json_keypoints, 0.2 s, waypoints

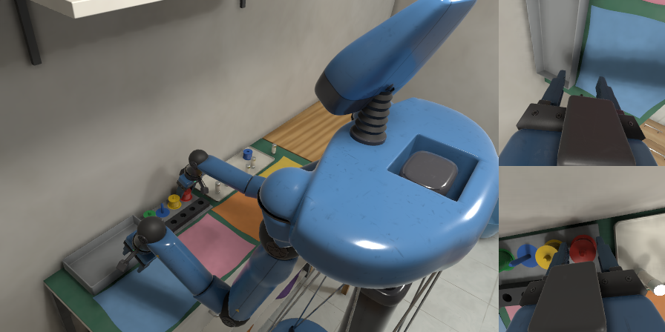R 720 -92 38, 37 0 -93, 0 -100 1, 53. L 522 312 134, 45 0 -89, -89 0 -45, 60. Base. Camera -190 759 1113, 46 -66 -60, -79 -61 7
{"right": {"points": [675.4, -91.7, 149.1, 720.1, -55.5, 37.5, 720.2, -128.9, 37.9]}, "left": {"points": [467.9, 311.6, 241.1, 486.0, 311.6, 115.9, 557.6, 311.4, 151.9]}, "base": [0.0, 0.0, 0.000]}

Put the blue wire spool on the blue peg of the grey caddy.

{"right": {"points": [673.5, -92.0, 163.6, 718.2, -55.8, 52.1, 718.3, -129.2, 52.5]}, "left": {"points": [468.0, 311.5, 241.1, 486.1, 311.6, 115.9, 557.6, 311.4, 151.9]}, "base": [0.0, 0.1, 0.000]}
